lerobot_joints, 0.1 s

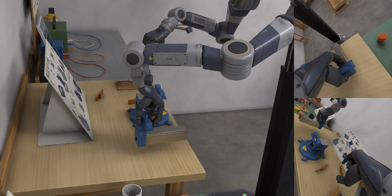R joints 92 46 -85 111 71 -56 -36, 472 -260 191, 33 8 -94, 71 63 30, 26, tips 15 18 124, 15 75 126, 6 44 74, -10 40 66, -22 39 60. L joints 17 74 -75 38 76 -101 -153, 590 199 121, 34 4 -94, 93 10 34, 26, tips 15 -27 124, 24 -69 126, 6 -67 125, -10 -41 57, -22 -41 52. Torso joints 680. Base. Camera 823 1211 692, -21 -88 -42, -98 21 4
{"right_j1.pos": 91.8, "right_j2.pos": 46.2, "right_j3.pos": -85.1, "right_j4.pos": 110.9, "right_j5.pos": 70.7, "right_j6.pos": -56.4, "right_j7.pos": -36.2, "right_grip.pos": 27, "right_thumb_x.pos": 14.8, "right_thumb_y.pos": 18.0, "right_thumb_z.pos": 124.3, "right_index_x.pos": 15.1, "right_index_y.pos": 74.9, "right_index_z.pos": 125.7, "right_middle_x.pos": 6.3, "right_middle_y.pos": 43.6, "right_middle_z.pos": 74.2, "right_ring_x.pos": -9.9, "right_ring_y.pos": 40.0, "right_ring_z.pos": 65.8, "right_little_x.pos": -21.5, "right_little_y.pos": 38.7, "right_little_z.pos": 59.7, "left_j1.pos": 16.6, "left_j2.pos": 73.5, "left_j3.pos": -75.4, "left_j4.pos": 38.4, "left_j5.pos": 76.1, "left_j6.pos": -100.9, "left_j7.pos": -153.0, "left_grip.pos": 27, "left_thumb_x.pos": 14.8, "left_thumb_y.pos": -27.3, "left_thumb_z.pos": 123.8, "left_index_x.pos": 23.8, "left_index_y.pos": -68.7, "left_index_z.pos": 125.8, "left_middle_x.pos": 6.1, "left_middle_y.pos": -67.3, "left_middle_z.pos": 125.4, "left_ring_x.pos": -9.7, "left_ring_y.pos": -41.5, "left_ring_z.pos": 57.2, "left_little_x.pos": -21.5, "left_little_y.pos": -40.9, "left_little_z.pos": 52.1, "t1.pos": 680.2, "forward.pos": 0.0, "left.pos": 0.0, "turn_left.pos": 0.0}

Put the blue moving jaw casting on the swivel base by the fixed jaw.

{"right_j1.pos": 91.9, "right_j2.pos": 46.1, "right_j3.pos": -85.2, "right_j4.pos": 110.9, "right_j5.pos": 70.7, "right_j6.pos": -56.4, "right_j7.pos": -36.3, "right_grip.pos": 28, "right_thumb_x.pos": 14.2, "right_thumb_y.pos": 18.2, "right_thumb_z.pos": 124.3, "right_index_x.pos": 14.9, "right_index_y.pos": 74.8, "right_index_z.pos": 125.7, "right_middle_x.pos": 6.1, "right_middle_y.pos": 43.8, "right_middle_z.pos": 73.7, "right_ring_x.pos": -9.9, "right_ring_y.pos": 40.0, "right_ring_z.pos": 65.7, "right_little_x.pos": -21.3, "right_little_y.pos": 38.7, "right_little_z.pos": 59.7, "left_j1.pos": 17.7, "left_j2.pos": 73.5, "left_j3.pos": -73.9, "left_j4.pos": 38.9, "left_j5.pos": 76.4, "left_j6.pos": -101.2, "left_j7.pos": -147.3, "left_grip.pos": 12, "left_thumb_x.pos": 17.6, "left_thumb_y.pos": -49.3, "left_thumb_z.pos": 116.5, "left_index_x.pos": 21.9, "left_index_y.pos": -53.3, "left_index_z.pos": 121.6, "left_middle_x.pos": 6.1, "left_middle_y.pos": -57.0, "left_middle_z.pos": 121.1, "left_ring_x.pos": -9.7, "left_ring_y.pos": -42.1, "left_ring_z.pos": 55.9, "left_little_x.pos": -21.4, "left_little_y.pos": -41.6, "left_little_z.pos": 50.7, "t1.pos": 680.5, "forward.pos": -0.1, "left.pos": 0.0, "turn_left.pos": 0.0}
